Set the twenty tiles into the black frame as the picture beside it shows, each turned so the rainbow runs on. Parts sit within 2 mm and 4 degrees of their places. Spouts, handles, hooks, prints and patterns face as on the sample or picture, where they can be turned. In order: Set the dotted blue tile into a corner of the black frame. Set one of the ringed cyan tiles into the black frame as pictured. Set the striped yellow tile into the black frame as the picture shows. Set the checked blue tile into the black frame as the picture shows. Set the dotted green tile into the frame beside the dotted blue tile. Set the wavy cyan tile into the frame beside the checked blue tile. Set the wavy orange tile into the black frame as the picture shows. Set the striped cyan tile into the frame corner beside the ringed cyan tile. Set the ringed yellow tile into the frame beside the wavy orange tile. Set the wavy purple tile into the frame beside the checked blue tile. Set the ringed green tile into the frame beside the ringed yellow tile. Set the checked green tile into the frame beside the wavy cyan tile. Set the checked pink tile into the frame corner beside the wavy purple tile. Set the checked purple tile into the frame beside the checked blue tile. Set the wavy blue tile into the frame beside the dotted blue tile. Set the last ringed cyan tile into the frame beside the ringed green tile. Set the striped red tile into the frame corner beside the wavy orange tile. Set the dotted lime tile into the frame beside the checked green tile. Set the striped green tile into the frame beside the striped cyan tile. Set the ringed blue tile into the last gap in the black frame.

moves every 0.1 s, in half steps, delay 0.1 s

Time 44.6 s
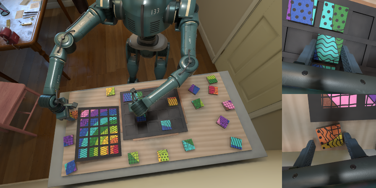C566 R389695305500600500531500405063e400625379 L491695320494591542599500516054e550635347

R500522496 L498508502
R502522498 L500508500
R500516500 L500508498
R500510500 L500510500
L500508500
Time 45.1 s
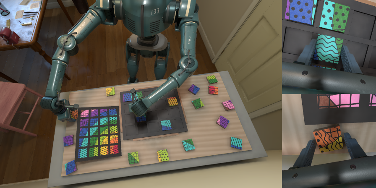C566 R389699305500600500531500405063e402628377 L491697320494591542599500516054e549636347

L500506500
hold
hold
L500500500500500500500
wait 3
R500500500500502500485 L500500500500500500510
L500500500500500500503
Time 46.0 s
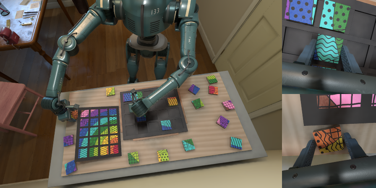C566 R389700305500600500531500405063e402629377 L491697321493590542599500516054e549636347

hold
hold
R500496500 L500498500
R500486500 L500490500
R500474500 L502480500500498498500
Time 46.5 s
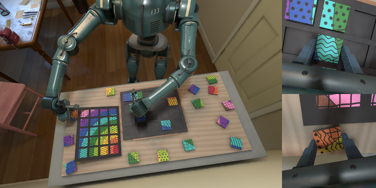C566 R389699305500600500530500405054e402629377 L491697321493590542599500516057e549636347

R500464500 L508474497500492500500
R500456500 L521474492500484500507
R500450500 L540482483502472502500
R502446502 L558492475502462502500
R506444501 L575498467504452502500
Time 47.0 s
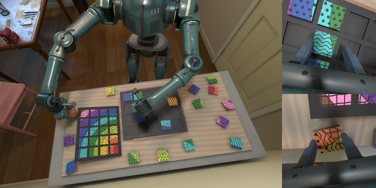C566 R389690305500600500530499405054e400623379 L495691319489590541596500527064e556633346

R517450504 L585500464504448504500
R535468510 L590500462504448504500
R560486517502502500500 L592500459502448504500
R587496524502504500500 L590500460502448504500
R606498528500506500500 L590502460502448504500
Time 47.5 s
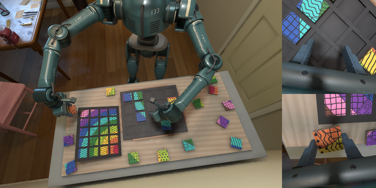C566 R396680307500600500530500405054e396616382 L517691309469589534575500566064e579635349

R618500531 L590502460502448504500
R620500533500504500500e508478497 L590500460502448504500
R622500532500504500500 L590500460502446504500
R622500532500506500500 L592502459500446504500
R620500533 L590500460500448504500
